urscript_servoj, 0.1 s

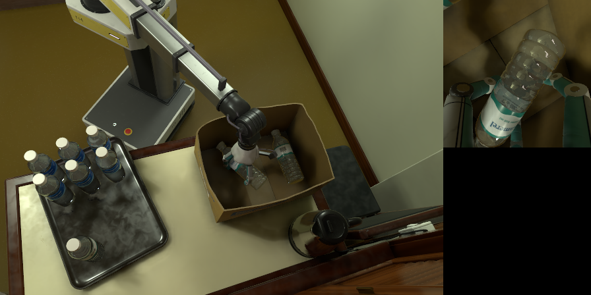R joints -71 174 174 -7 -78 86, 353 783 58, 19 15 -97, 96 -25 14, 77, tips 0 -39 146, 42 28 147, -43 23 147. Torso joints 718. Camera 764 809 1090, -40 -11 -91, -47 88 9
servoj([-1.2388, 0.174, 0.174, -0.1294, -1.3659, 1.4985])
rq_move(118)
set_thumb([0.000, -0.039, 0.146])
set_index([0.042, 0.028, 0.147])
set_middle([-0.043, 0.023, 0.147])
set_torso([0.718])

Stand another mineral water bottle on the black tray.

servoj([-1.2413, 0.173, 0.173, -0.1370, -1.3551, 1.5028])
rq_move(144)
set_thumb([0.000, -0.015, 0.139])
set_index([0.033, 0.010, 0.145])
set_middle([-0.036, 0.008, 0.145])
set_torso([0.746])
